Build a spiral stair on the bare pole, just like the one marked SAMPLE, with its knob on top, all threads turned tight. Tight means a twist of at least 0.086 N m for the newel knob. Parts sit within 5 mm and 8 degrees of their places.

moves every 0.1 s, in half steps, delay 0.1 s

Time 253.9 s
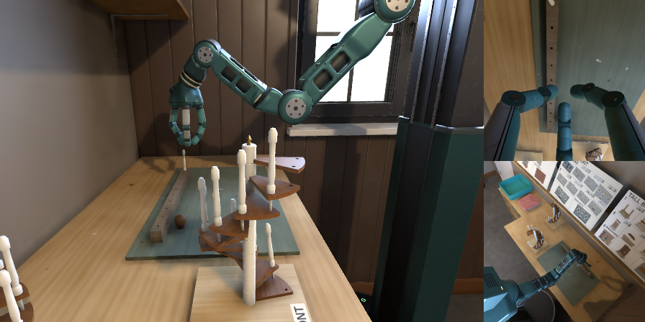C517 R463543451499600495591499458019t500482653i516509653m485509652e537519447

R464524608506516499500
R471518584506514499500
R481514555506508501500
R488514530504504501500
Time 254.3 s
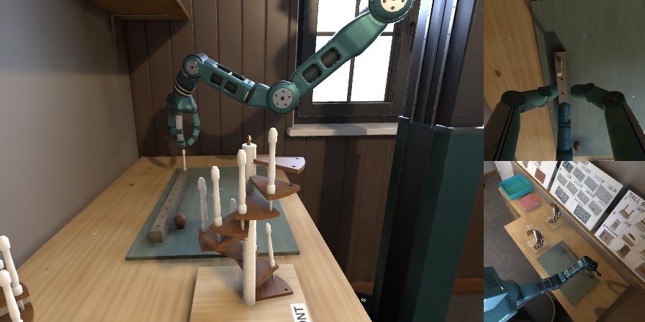C517 R457549472501600498585498448019t500482653i516509653m485509652e532513457

R494508513
hold
hold
hold
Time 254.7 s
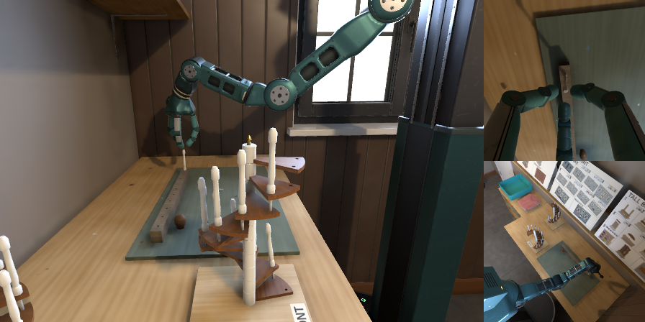C517 R454551479500600500583500445019t500482653i516509653m485509652e531512459

R502510498
R504520498
R502530498
R500532498
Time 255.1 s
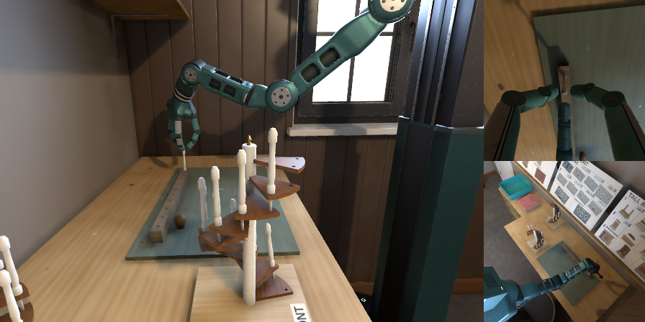C517 R455554478500600500584500445019t500482653i516509653m485509652e532513458

R500532498
R500526500
R500514500
hold
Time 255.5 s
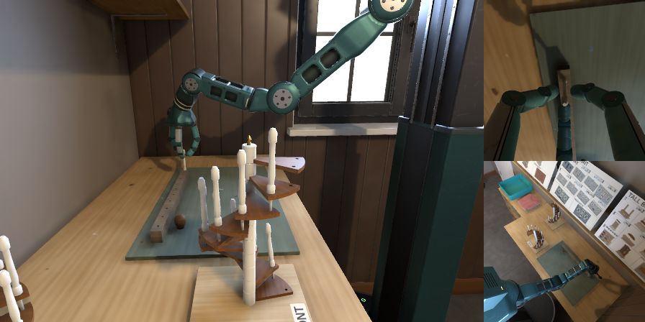C517 R455560478500600500584500445019t500482653i516509653m485509652e533514458

hold
Rt500503500i497498500m502499500
Rt500505500i495497500m504498500
Rt500506500
Rt500505500i495497500m504498500
Rt500505500i495497500m504498500
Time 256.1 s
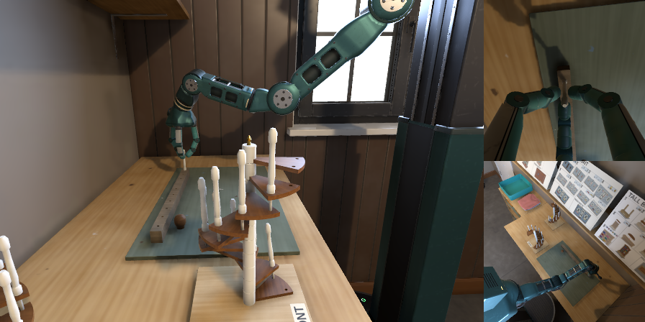C517 R455560478500600500584500445011t500486653i512507653m487507652e533514458

Rt500505500i495497500m504497500
Rt500506500i495497500m505497500
Rt500502498i496498497m503498498
Rt500505496i492495494m507496495
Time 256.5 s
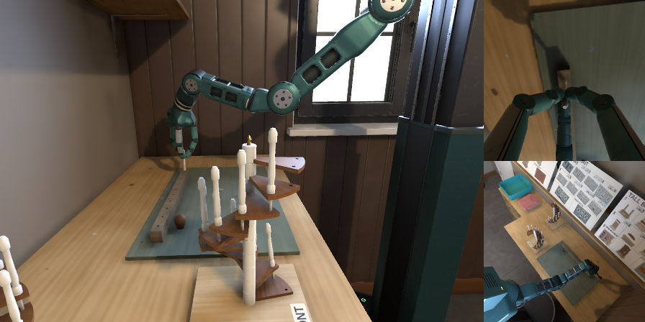C517 R455560478500600500584500445003t500491654i508505654m490506654e533514458

Rt500508495i488493492m511494492
Rm511494493
Rt500508496
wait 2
R500486500
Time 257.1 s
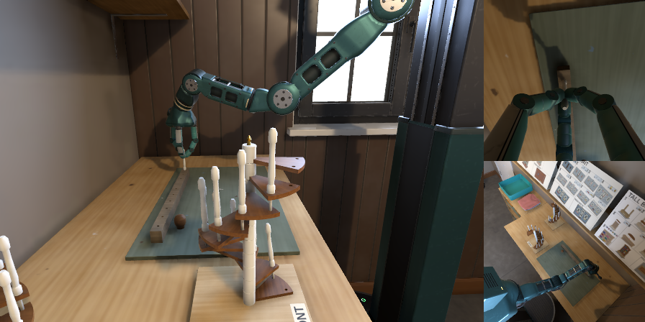C517 R455560478500600500584500445001t500492652i507504652m491505652e533514458

R500472500
R500460500
R502460498
R502470486500498500500
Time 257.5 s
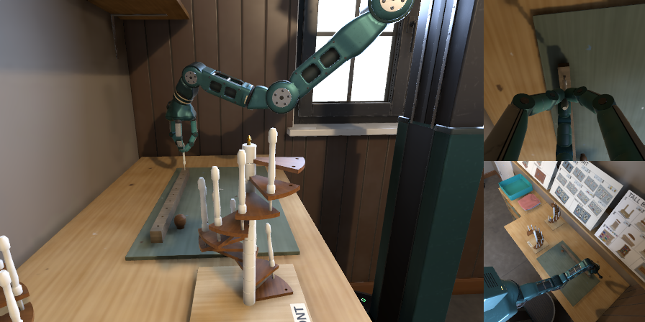C517 R455554478500600500584500445001t500492652i507504652m491505652e533513458

R506482467500496500500
R511486442500492500500
R516482417500488500500
R520472392500484502500
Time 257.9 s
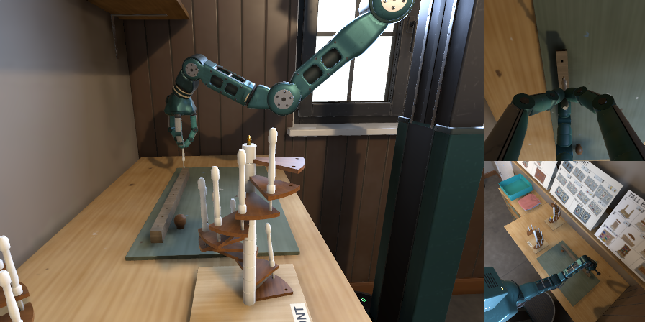C517 R456550469499600500586500449001t500492652i507504652m491505652e533514455

R524460376501482504500
R529450369501482506500
R529442367499484506500
R531434369497486508500
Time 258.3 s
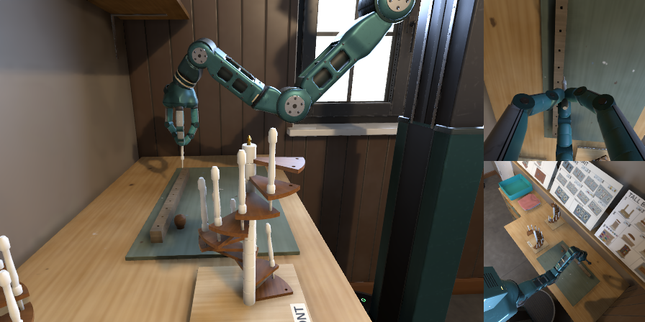C517 R461542446496600501591504459001t500492652i507504652m491505652e536518443

R532428373495488511500
R534426375491488511500
R534422377491490511500
R535420381491490511500
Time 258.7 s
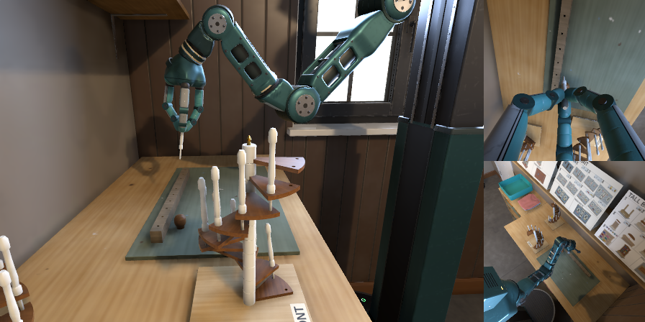C517 R468525415487599496594511468001t500492652i507504652m491505652e537516429

R537420380489492509500
R539422378487492508500
R539422378487494508500
R541426380488494504500
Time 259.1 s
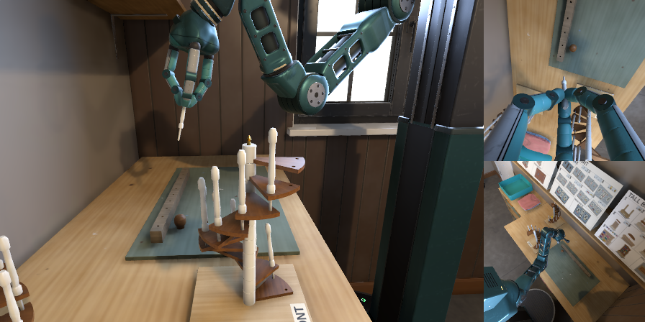C517 R475510392480597488595516473001t500492652i507504652m491505652e537509414

R545432381490494501500
R548442387494492497500
R551452393497492494500
R552466401499492492500
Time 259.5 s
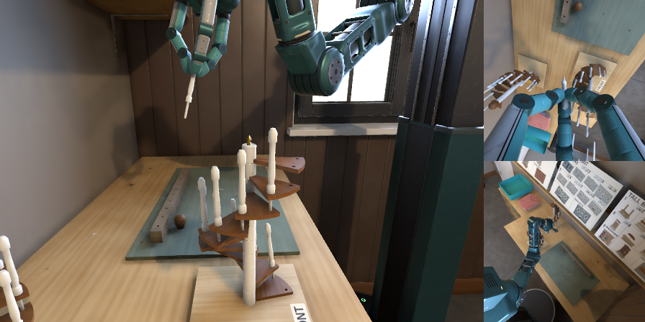C517 R486494363481596480596515477001t500492652i507504652m491505652e540498398

R554478406503492492500
R559492412507492489500
R564504417511490489500
R567520425514490486500
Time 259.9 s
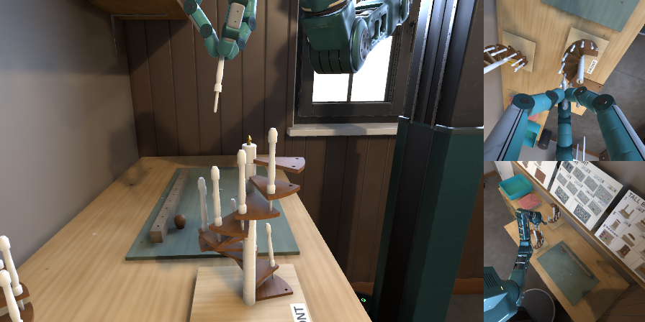C517 R498490343489598483598508483001t500492652i507504652m491505652e546487385

R570530432516488486500
R564538447517490488500
R556542463515490490500
R540536479511494493500
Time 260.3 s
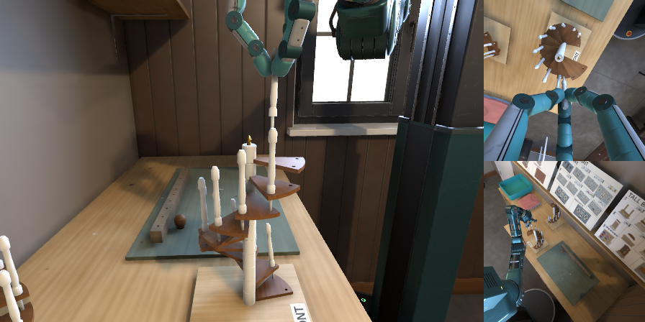C517 R513497330499600495600500491001t500492652i507504652m491505652e555481377

R523526489507496495500
R508514497
hold
hold
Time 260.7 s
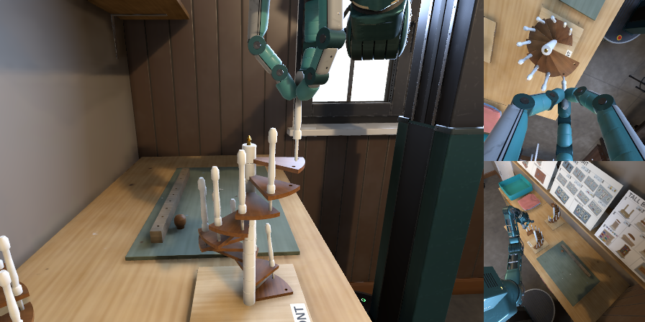C517 R517502328502600500600498494001t500492652i507504652m491505652e558482375

hold
R500504502502500500500
R500510502
R500514500502500502500
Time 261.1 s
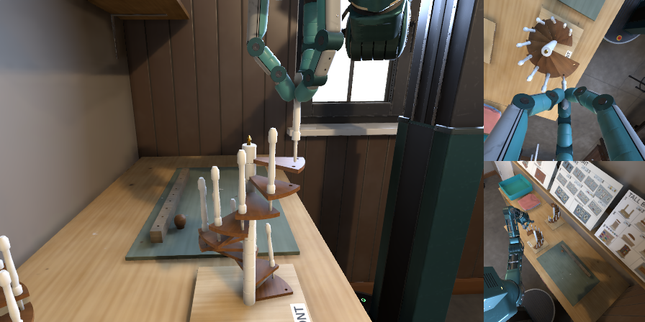C517 R517503328502600501600498494001t500492652i507504652m491505652e558482375

R498512500
R500508500
hold
R500500502
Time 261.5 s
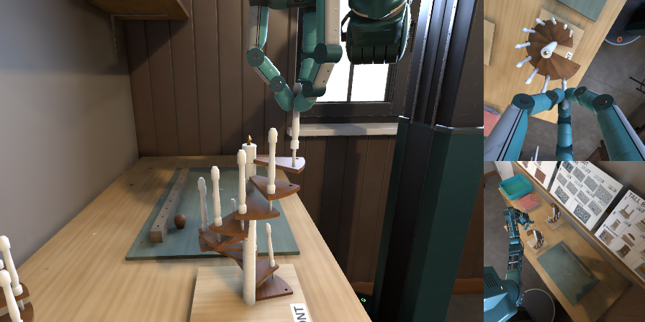C517 R517505328502600502600498494001t500492652i507504652m491505652e558483375

hold
hold
R498508496
R495516495
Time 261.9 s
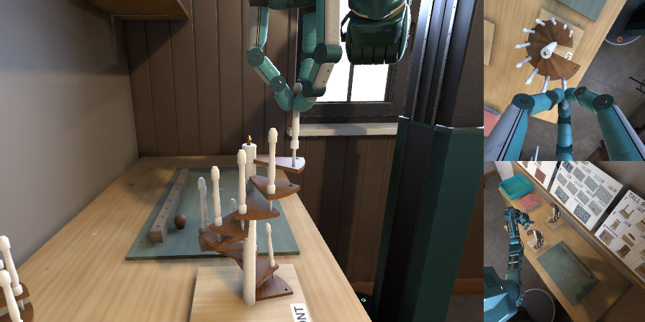C517 R517505328502600501600499494001t500492652i507504652m491505652e558484376

R495518495t500507496i488495493
R498516496
hold
Ri488495493
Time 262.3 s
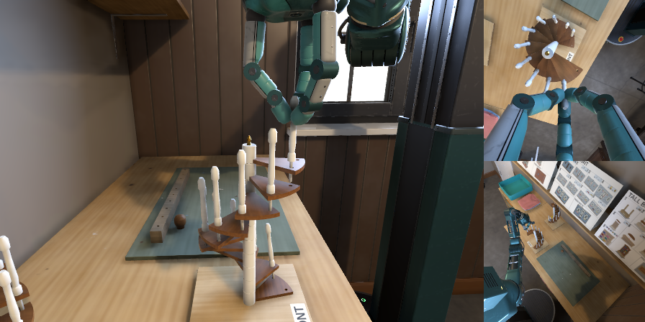C517 R516509327502600502600498494001t500492652i507504652m491505652e558484376

R500500500i488495493
Ri488495493
Ri488495493
R500502500i488495493
R500506500i488495493
R500508500i488495493
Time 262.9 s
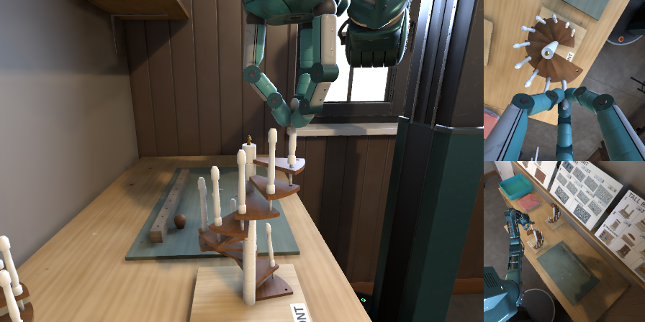C517 R516509327502600502600498494001t500492652i507504652m491505652e559485376

R500508500i488495493
R500506500i488495493
Ri488495493
Ri488495494m511494494
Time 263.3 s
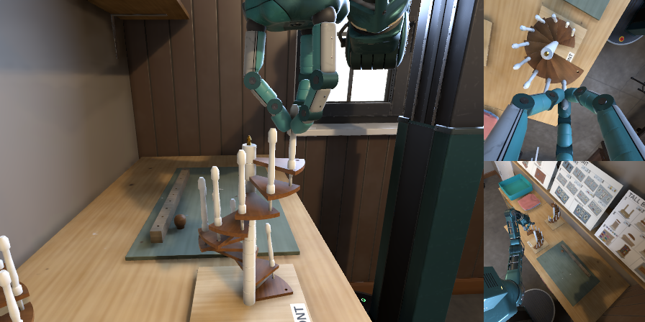C517 R516511327502600501600498494001t500492652i507504652m491505652e559486376

Rt500507497i488495494m511494494
Rt500505497i491496495m508496495
Rt500502499i497499498m503499498
Rt500499500i501500500m499500500
Rt500499500i501501500
Rt500498500i501501500m499501500
Rt500498500i502501500m498501500
Rt500494500i506503500m495503500
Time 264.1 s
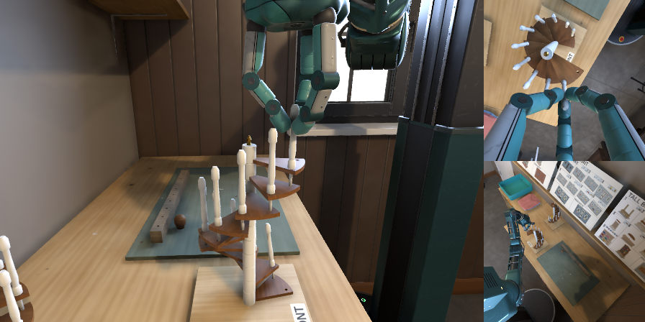C517 R516511327502600502600498494005t500490652i509505653m489506652e559486376

Rt500493500i506504500m495503500
hold
hold
hold
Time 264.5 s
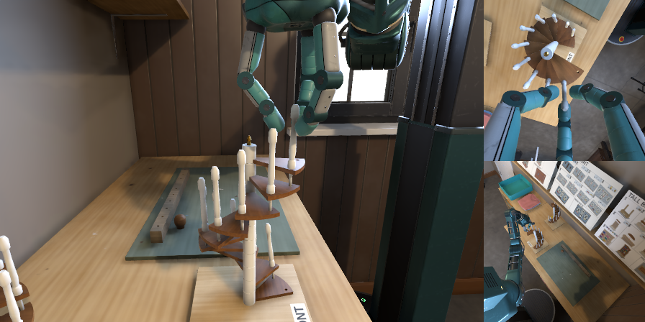C517 R516511327502600502600498494019t500482652i515509653m484509652e559486376

hold
R500486500
R500472500
R500462500
R498460502498502500500t500497500i503502499m497501500
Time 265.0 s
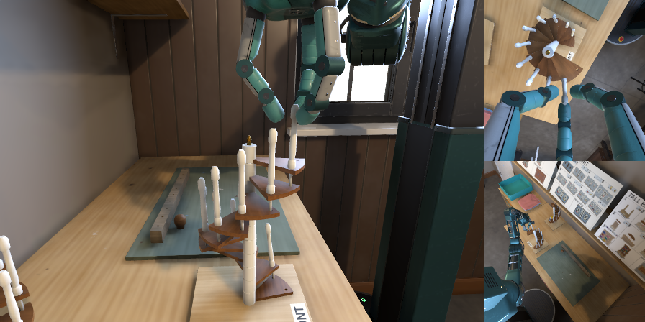C517 R516507327502600501600499494019t500482652i516509653m484509652e558484376

R483464506494506501500t500491500i508504499m493504500
R463476513490512503500t500490500i508505500m492505500
R447496523489520506500
R436516533485528508500
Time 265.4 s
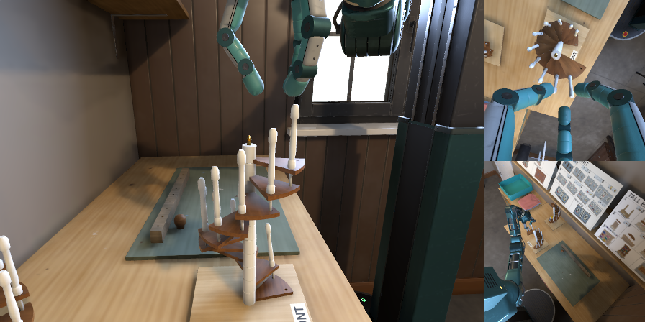C517 R511501329500600496599500487035t500473652i522513652m478513652e556480376

R431540545485530508500
R431562555487532506500
R434580567488532504500
R439592574492532503500
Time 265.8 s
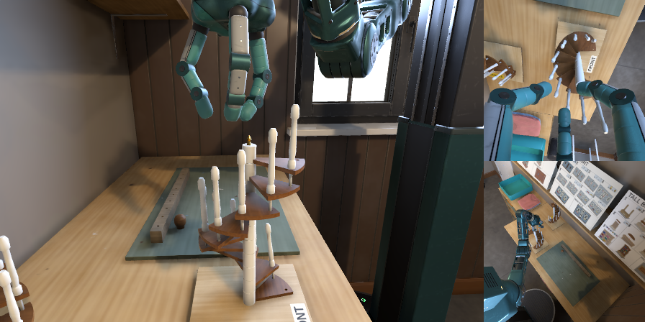C517 R496511339493599487594502465039t500472652i524514652m476514652e550489383

R448598579496532502500
R452598583496532502500
R457600588498532500500
R459596592502532500500
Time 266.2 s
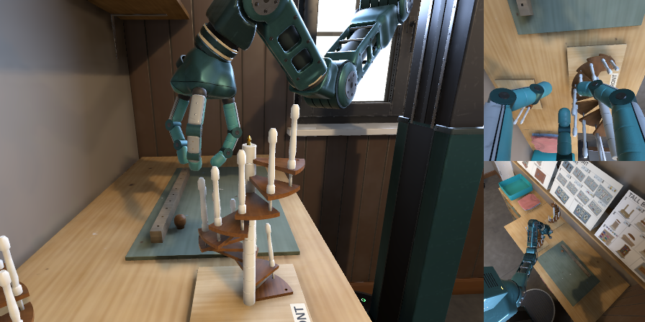C517 R485532356488598485583501444039t500472652i524514652m476514652e547504396

R460592596504532498500
R458588596504532498500
R458582596504532498500
R459572590506530499500
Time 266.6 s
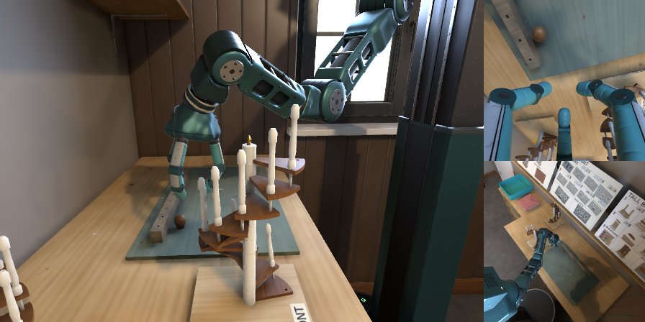C517 R476552377487599490567501426039t500472652i524514652m476514652e545513407

R463558575506526499500
R470546560504520499500
R477534539502512500500
R488524520502506500500
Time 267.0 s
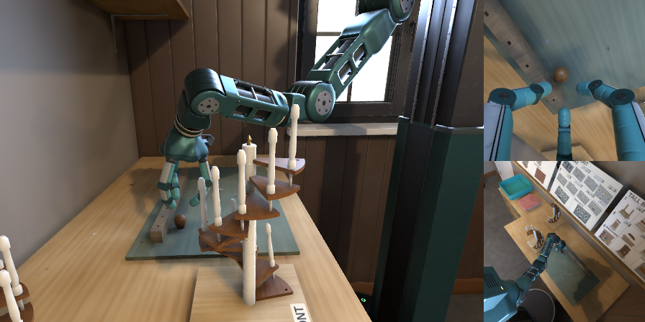C517 R468564392487599495553503415039t500472652i524514652m476514652e542514414

R495512507
R498504502
hold
hold
R502510500
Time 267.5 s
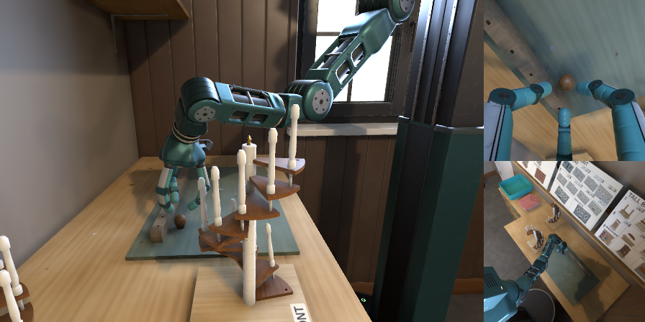C517 R467566394487599496552503414039t500472652i524514652m476514652e541513415

R502524500t500507498i490494497m510494497
R502534500t500501500i499499500m501499500
R500536500t500505499i493496498m507496498
R500532500t500514494i483490491m517490491
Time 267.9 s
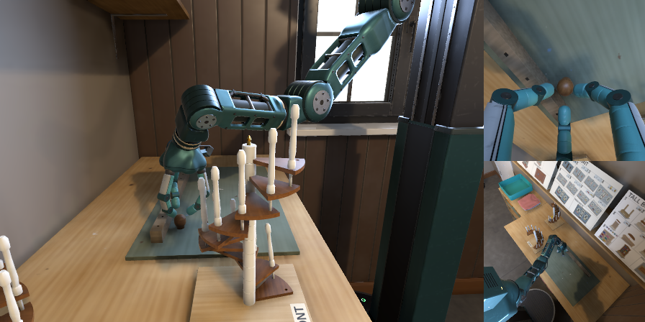C517 R468571394487599496552503414029t500475651i519511651m481511651e541513415

R500524500t500500501i499499500m501499500
Rt500495503i508505504m492505504
R502510502500502500500t500498502i501501502m499501502
Rt500503499i496498499m504497499
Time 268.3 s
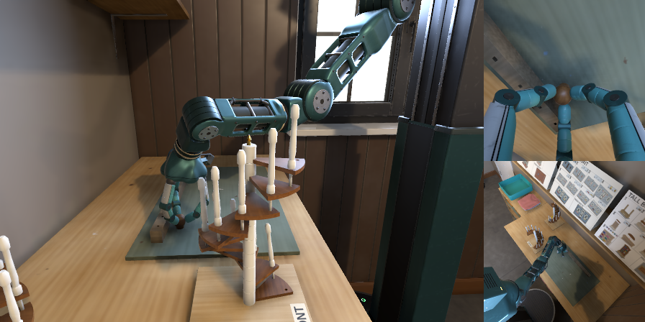C517 R468575394487599496552503414025t500477652i517510651m482510651e541513415

R498502500500500500500t500506498i492495497m508495497
Rt500506498i493496497m508495497
Rt500507498i493496497m508495497
Rt500508497i492495496m509495496
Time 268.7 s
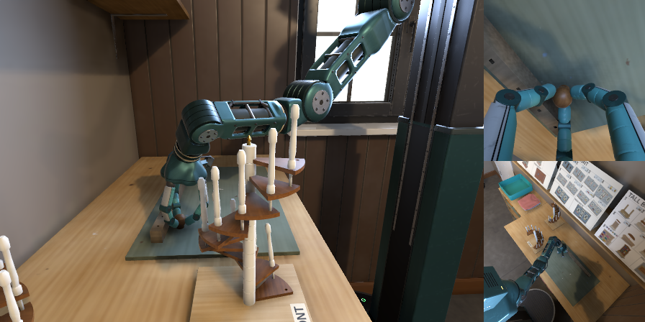C517 R468576394487599496551503414022t500478652i515509651m484510651e541513415

Ri491495496m510494495
R500498500t500509496i490494495m511493494
R500490500t500510496i489494495m512493494e500494500
R500478500t500511495i488493494m513492493e500478500
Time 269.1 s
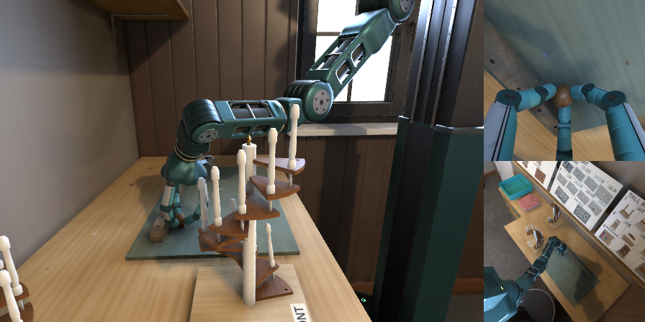C517 R468576394487599496551503414021t500478652i515509651m484509651e541513415

R500464500t500512495i487492493m514491492e500464500
R500452500e502460500
R502448500t500513494i486491492m516490491e502462500
R500454500t500514493i485491491m517490490e502462500
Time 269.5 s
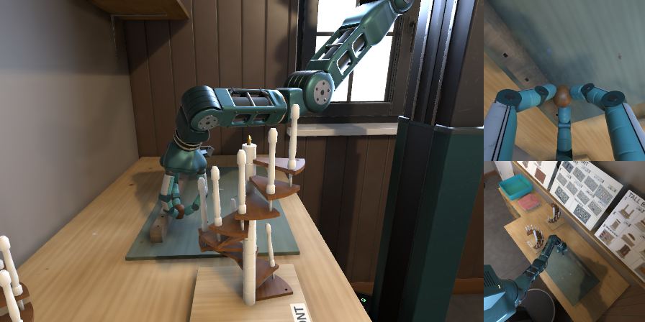C517 R468568394487599496551503414021t500478652i514508651m484509651e541507415

R500462500t500515493i484490490m518489489e500460500
R500464500t500516493i483490490m518488489e500460500
R500462500t500516492i482489489m519488488e500460500
R500462500t500517491i481488488m520487487e500460500
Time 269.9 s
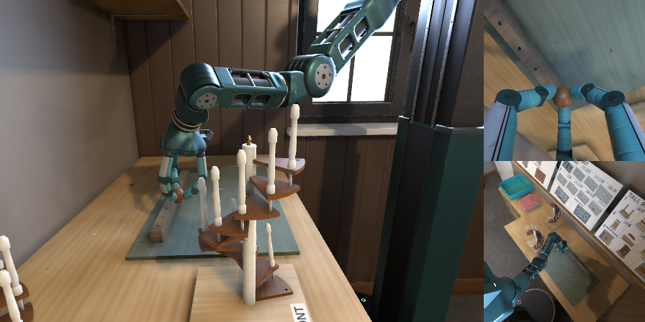C517 R468559394487599496551503414020t500479651i514508651m484509651e541499415

R500462500t500518491i481488487m521487486e500460500
R500462500t500519491i480487487m522486486e500460500
R500468500t500519490i479487486m523486485e500460500
R500482500i479487486m523485485e500468500
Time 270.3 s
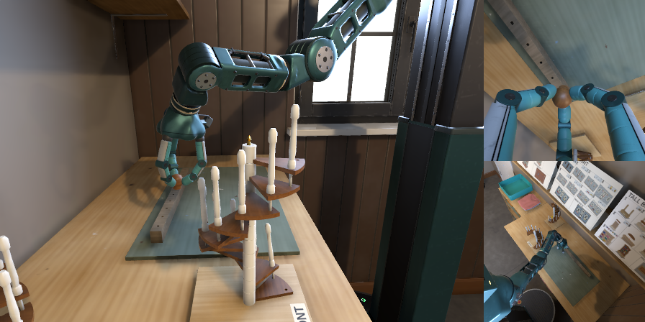C517 R468551394487599496551503414020t500479651i514508650m484509651e541490415

Ri479487486m522485485
Ri479487486m522485485
Rt500520490i479487486m522485485
Ri479487486m523485485
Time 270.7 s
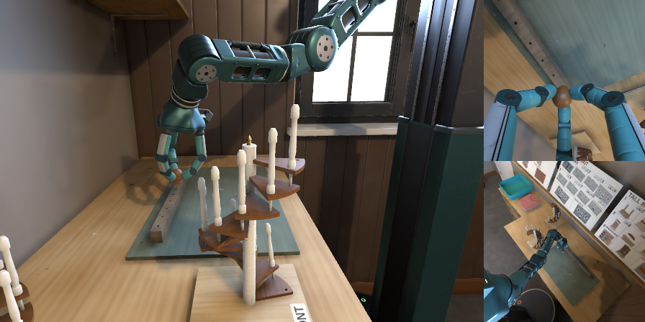C517 R468549394487599496551503414020t500479651i514508650m485509651e541486415

Ri479487486m523485485
R502492498500498500500i479487486m522485485
R505484491500494500500i479487486m522485485
R509476477498486502500i479487486m522485485
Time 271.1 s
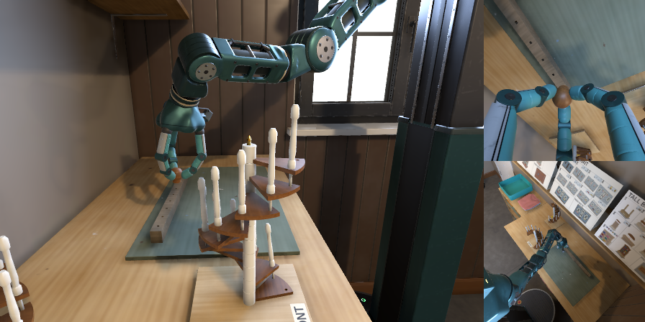C517 R468548394487599496552503415020t500479651i514508650m485509651e541486415

R515472462498476502500i479487486m522485485
R525466446499464504500i479486486m522485485
R536460433499454506500i479486486m522485485
R545456430499446506500i479486486m522485485
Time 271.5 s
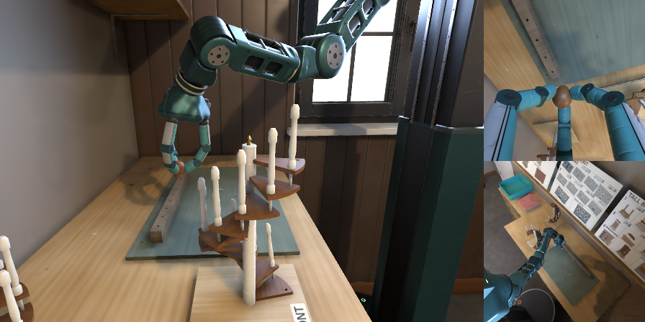C517 R472541384486599492569504428020t500479651i514508650m485509651e545489414

R550452431499440504500i478486485m523484484
R550450437501436504500t500523488i476484482m526482481
R549446441500434502500i476484482m526482481
R547446443502434500500i476484482m525482481
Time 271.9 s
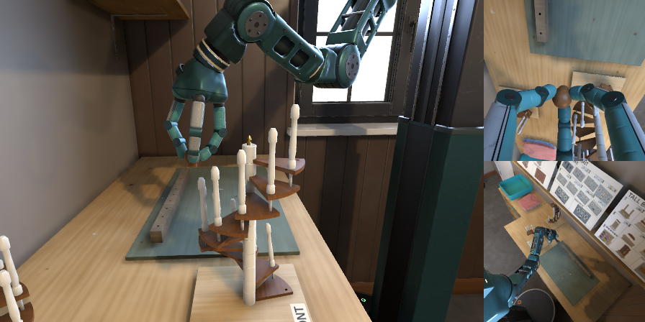C517 R483531369487598486593507465019t500479651i514508650m485509651e554495413

R545446440506434499500i476484482m525482481
R542446436508434499500i476484483m525482482
R542448432508434497500i476484483m525482482
R541452430507438495500i476484483m525482482
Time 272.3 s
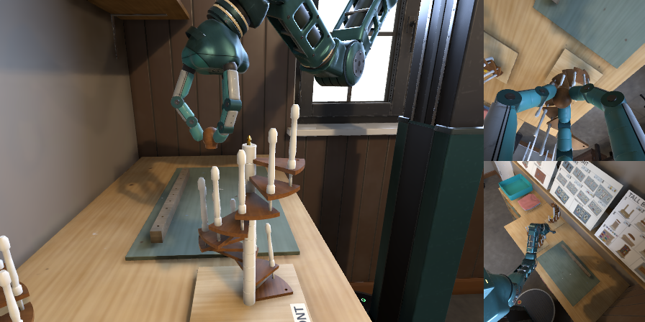C517 R491520358494599486599508508019t500479651i514508650m485509651e555494409

R541454430507442495500i477484483m525482482
R538462437506450497500t500522488i477484483m525482482
R533474445504458499500i477484483m524482482
R527488460502470500500i477484483m524482482
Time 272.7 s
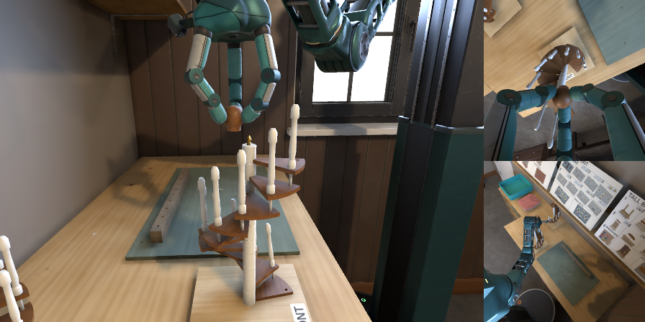C517 R501510342502600491585503552019t500479651i514508650m485509651e553486401

R517500474502482498500i477484483m525482482
R508506487500490498500t500523488i476484483m525481482
Ri476484482m525481481
Ri476484482m525481481
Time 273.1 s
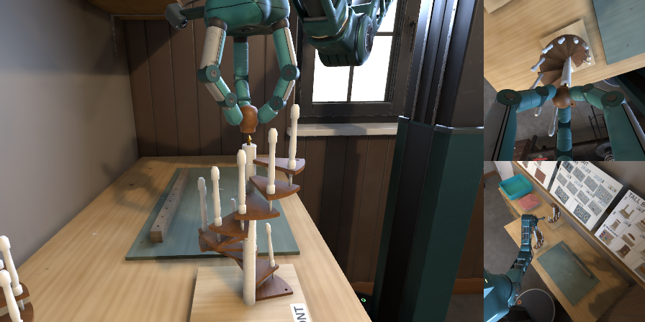C517 R504510337503600493578502563019t500479651i514508650m485509651e553484397

Ri477484483m524481482
Ri477484483m524481482
R502500502498500500500i477484483m524481482
R503502506494500501500t500522488i477484483m524481482
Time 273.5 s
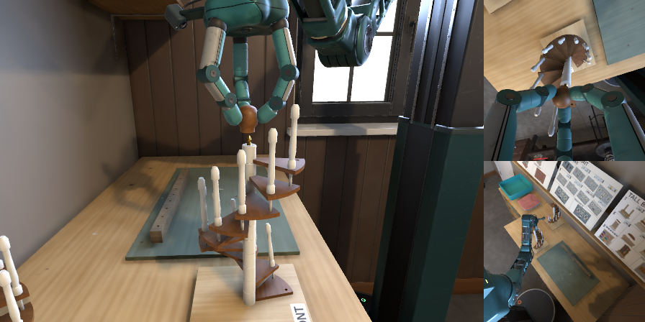C517 R504510337503600492578502563019t500479651i514508650m485509651e553484397

R503508506494500499500i477484483m524481482
R501510504496500499500i477484483m524481482
R500512502t500523488i477484483m524481482
R500514500i477484483m524481482
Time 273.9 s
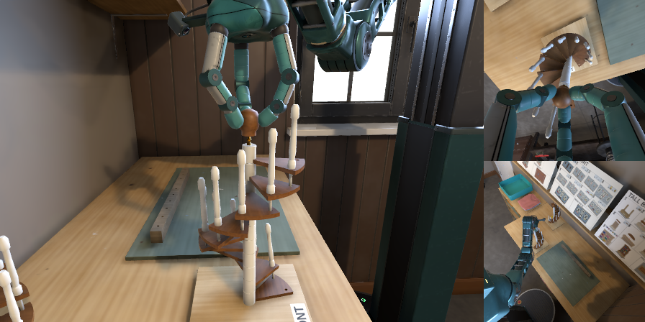C517 R505512338504599488578505563019t500479651i514508650m485509651e554486400

R500512500i477484483m524481482
Ri477484483m524481482
Ri477484483m524481482
Ri477484483m524481482
Ri478484484m524481482
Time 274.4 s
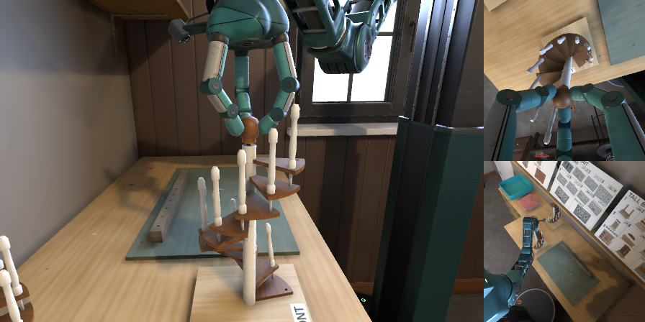C517 R505514337504599488578505563019t500479651i514508650m485509651e554487400

Ri478484484m524481482
R500500502500504500500i478484484m524481482
R500498502500510500500i478484484m524481482
R500498502500520500500i478484484m524481482
R502498502500538500500i478484484m524481482
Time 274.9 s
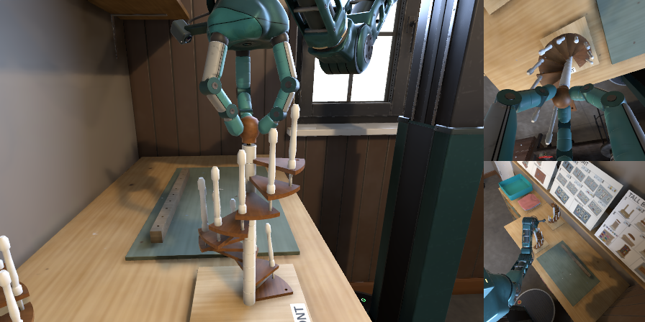C517 R505514337503599488581505559019t500479651i514508650m485509651e555487400

R502498502500554500500i478484484m523481482
R502498500500570500500i478484484m523481482
R504498499500580500500i478484484m523480482
R504498499502588500500i478484484m524480482
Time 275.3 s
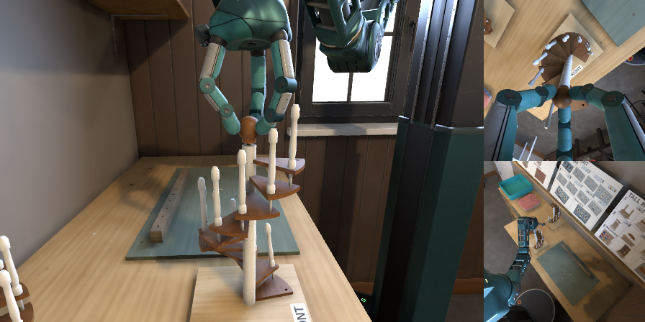C517 R505514337498599487598505519019t500479651i514508650m485509651e558487397

R504498498502592500500i478484484m523480482
R502498498502590500500i478484484m523480482
R502498498500584500500i479484484m523480482
R502498500500572502500i479484484m523480482
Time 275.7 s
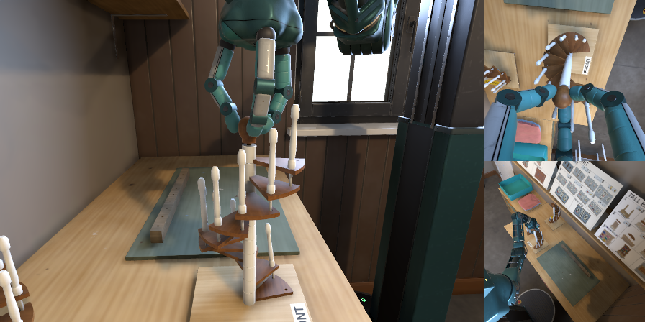C517 R505514337491599492589504454019t500479651i514508650m485509651e559479389

R500498500500558500500t500517492i484488490m518486489
R500498500500542500500t500505498i495496497m505495497
R500496502500524500500t500499500i501500500m499500500
R501498504500500500500t500499500
